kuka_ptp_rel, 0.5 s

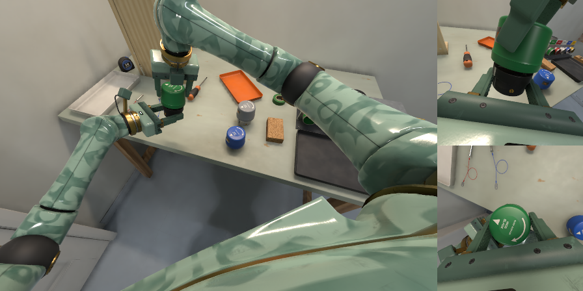R joints 82 19 -59 89 102 -117 106, 578 -51 207, 27 21 -94, -9 -97 -24, 73. L joints 46 18 -41 86 100 -51 144, 574 -37 138, 30 -92 -26, -95 -32 1, 59. Torso joints 296. Camera 149 -27 519, 52 -21 -83, -37 -93 0

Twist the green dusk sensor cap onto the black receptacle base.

R: PTP_REL {A1 -1.37, A2 -0.20, A3 -0.31, A4 0.19, A5 -1.85, A6 1.21, A7 -0.56}
R: GRIP(62.9)
L: GRIP(49.0)
